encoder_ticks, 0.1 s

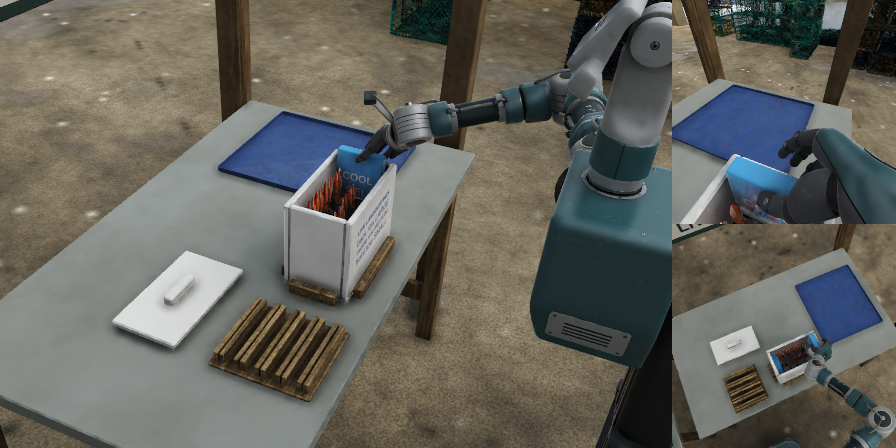R joints 66 77 -83 102 32 -70 139, 564 -474 228, 54 5 -84, 6 -100 -2, 47, tips 28 29 126, 27 91 124, 4 92 126, -16 75 121, -30 99 105. Torso joints 733. Base. Camera 77 880 1063, 31 -75 -58, -91 -41 4
2803,2925,1109,3208,2414,1254,3629,47,28,29,126,27,91,124,4,92,126,-16,75,121,-30,99,105,733,0,0,2048

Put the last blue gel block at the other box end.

2834,2897,1128,3149,2539,1203,3516,32,32,52,118,27,90,124,4,92,125,-14,61,118,-28,99,105,733,0,0,2048
